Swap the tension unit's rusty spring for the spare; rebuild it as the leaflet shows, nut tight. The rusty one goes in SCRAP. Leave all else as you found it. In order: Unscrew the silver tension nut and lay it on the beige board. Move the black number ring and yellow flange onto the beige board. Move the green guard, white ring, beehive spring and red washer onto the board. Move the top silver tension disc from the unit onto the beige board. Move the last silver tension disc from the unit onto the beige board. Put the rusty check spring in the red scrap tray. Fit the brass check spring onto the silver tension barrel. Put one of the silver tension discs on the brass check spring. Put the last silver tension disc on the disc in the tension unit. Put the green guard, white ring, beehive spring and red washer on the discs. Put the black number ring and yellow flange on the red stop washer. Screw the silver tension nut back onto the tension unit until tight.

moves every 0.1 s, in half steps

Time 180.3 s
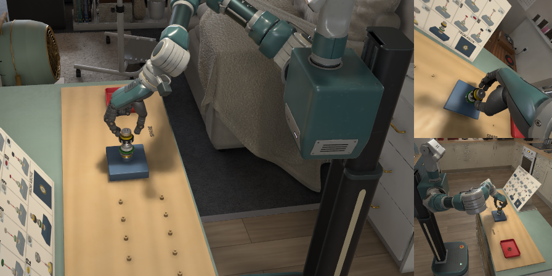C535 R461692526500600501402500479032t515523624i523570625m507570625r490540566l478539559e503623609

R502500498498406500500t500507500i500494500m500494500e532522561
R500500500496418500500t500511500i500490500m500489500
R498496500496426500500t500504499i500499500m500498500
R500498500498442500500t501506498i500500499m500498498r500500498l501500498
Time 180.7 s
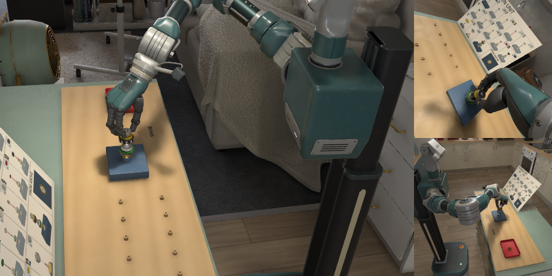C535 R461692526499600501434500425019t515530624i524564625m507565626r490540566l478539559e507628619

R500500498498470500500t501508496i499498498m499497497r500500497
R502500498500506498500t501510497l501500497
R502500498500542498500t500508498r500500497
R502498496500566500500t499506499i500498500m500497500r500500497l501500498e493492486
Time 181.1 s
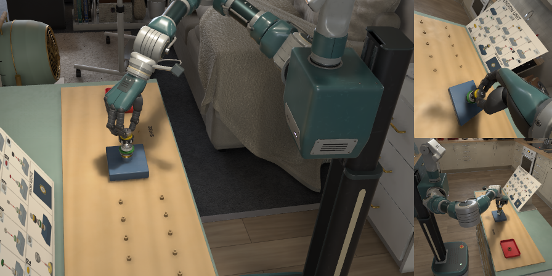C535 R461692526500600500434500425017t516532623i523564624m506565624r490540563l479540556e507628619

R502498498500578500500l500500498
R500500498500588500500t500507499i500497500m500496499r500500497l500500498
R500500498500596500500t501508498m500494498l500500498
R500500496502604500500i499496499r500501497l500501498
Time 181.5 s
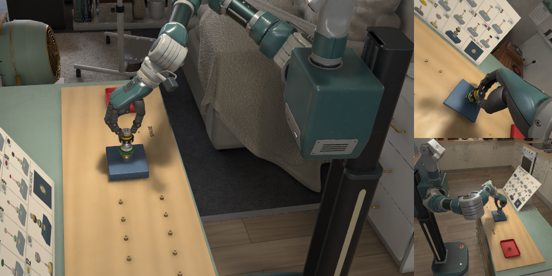C535 R461692526500600500402500478017t515532623i524564625m506565625r490540559l479540554e502625611

R500500498502612500500t501509497l500501498
R500500498502616500500t501511497i499494499m500493498r500501498l500501498
R502500498502618500500t502512497i499495499m500494498r500501499
R502500500502618500500r500501499l500501499e474496401
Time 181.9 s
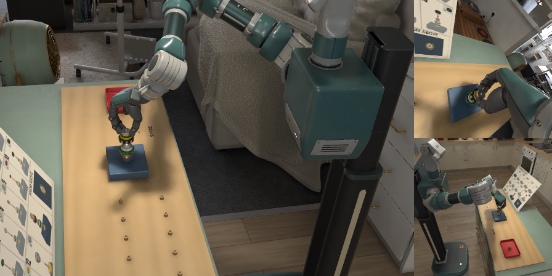C535 R461692525499600499418500557017t515531624i523563625m506564625r490541557l478541552e495621590

R502502500502618498500e488484403
R502502500502618498500e495482410
R502500500500618498500r500501499
R502500500500618498500
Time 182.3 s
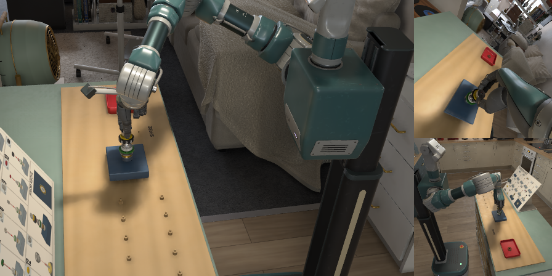C535 R461692525499600500490500599017t514532624i523563625m506564625r490542556l478542551e492619572

R504502500500616498500e485530467
R504502500500616500500
R504500500500618500500t506513497m500496499r499501500
R500500502500618500500
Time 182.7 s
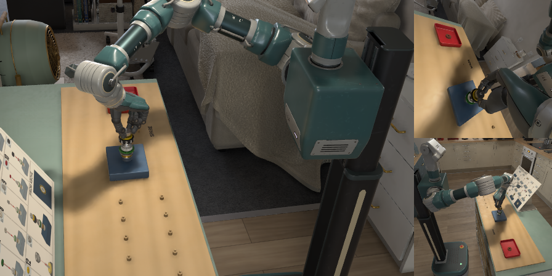C535 R461692525499600500568500573016t511532623i523563625m506562624r490543556l478542551e490625569

R500500504500616500500t509512496i499494498m500498499e495518534
R502502504498618500500
R502500506498616500500t512512497i499493498m500499500
R500500508500592500500t513511497m500498499
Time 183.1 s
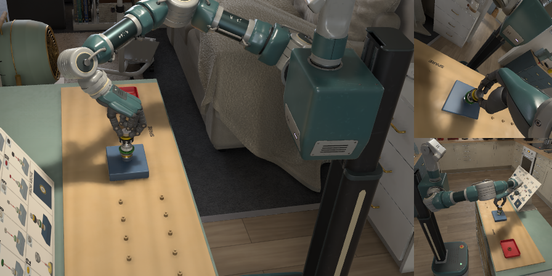C535 R461692525499600501600501497015t511532623i523563625m506561623r489543556l478542551e490628579

R504498506498562500500e508494542
R504500504498532500500i499494498
hold
hold
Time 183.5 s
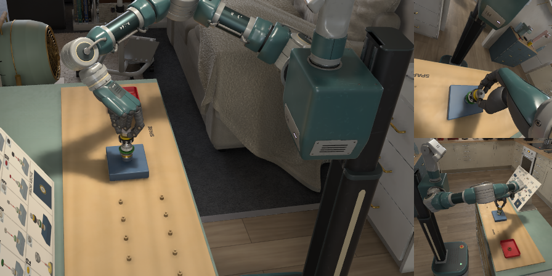C535 R461692526500600500595500469017t516531624i523563625m506562624r489543556l478542551e491626585

hold
R504498500t502510497i499496499m500496499
Rt500504499i500499500m500498500
Rt499500500i500501500m500501500
R504500500t500499500i500501500m500501500
Rt500498500i500502500m500502500
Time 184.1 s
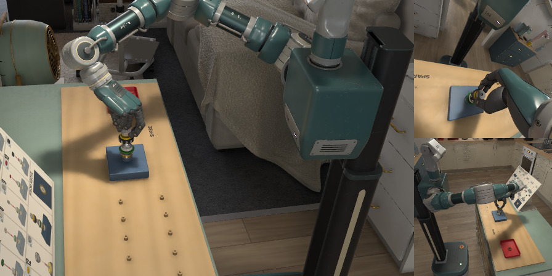C535 R461692526500600500595500469019t518529624i523563625m506564624r489543556l478542551e491626585

Rt500498500i500503500m500502500
Rt500494500i500506500m500505500r500499501l500500501
Rt499495500m500505500r500498503l501498503
Rt498495500i500504500m500505500r501497505l501497504
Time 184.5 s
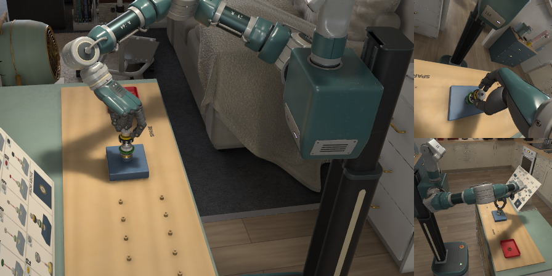C535 R461692526500600500595500469029t518525624i523569625m506569625r490542557l478541552e491626585

Ri500502501m500503501r500499506l501497504
R502496498t498498500i500503501m500503501r500499505l500499505
R502486498t499493500i500507500m500507500r500500504
R502470498i500507500m500506500
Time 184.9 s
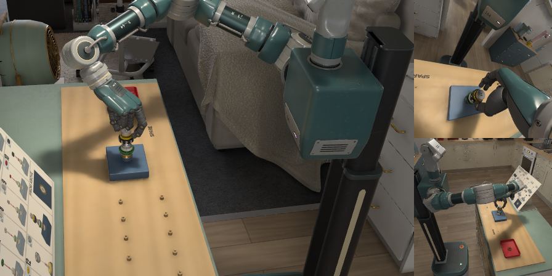C535 R461691526500600500595500469037t516521624i523573625m506573625r490540564l478539558e491626585

R506448498t499495500r500500502l501500502
R510432500l501500501
R522428503
R534434505
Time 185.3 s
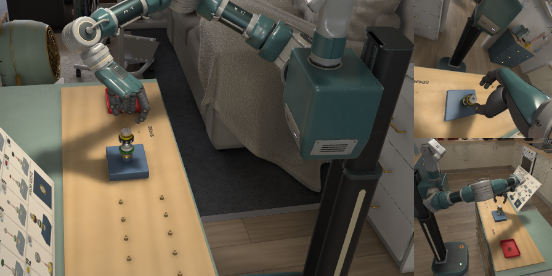C535 R463679526500600500595500469046t515516624i523578625m506577625r490540566l479539559e494620587

R538444507
R534456505
R524470503
R516480501e510484504
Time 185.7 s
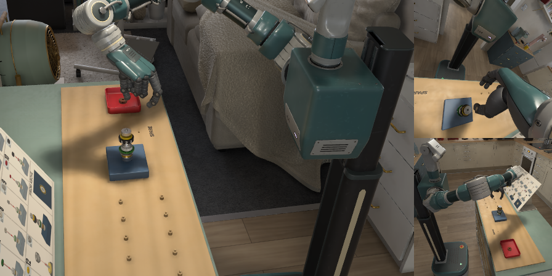C535 R469669528500600500595500469047t515516624i523578625m506577625r490540566l479539559e498615591

R512488500e506488500
R508494498e502496500
R504496498e500502500
hold
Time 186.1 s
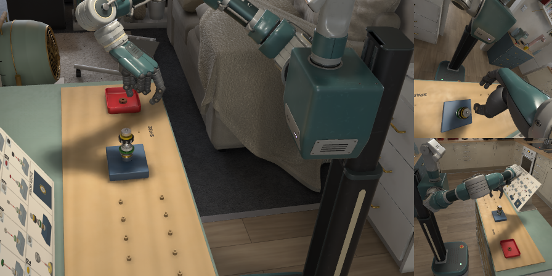C535 R470667528500600500595500469047t515516624i523578625m506577625r490540566l479539559e499613591

hold
R504500498
hold
hold
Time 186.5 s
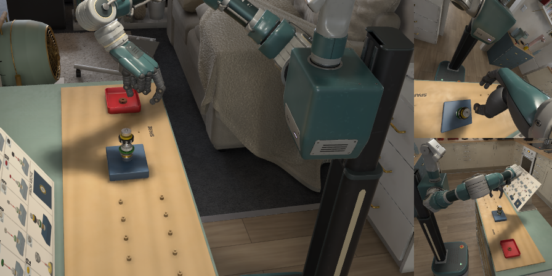C535 R471667528500600500595500469047t515516624i523578625m506577625r490540566l479539559e499613591

hold
hold
hold
hold
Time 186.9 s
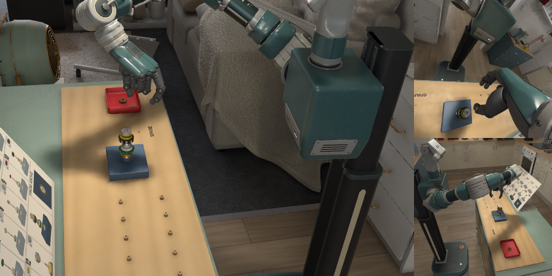C535 R471667528500600500595500469047t515516624i523578625m506577625r490540566l479539559e499613591

done
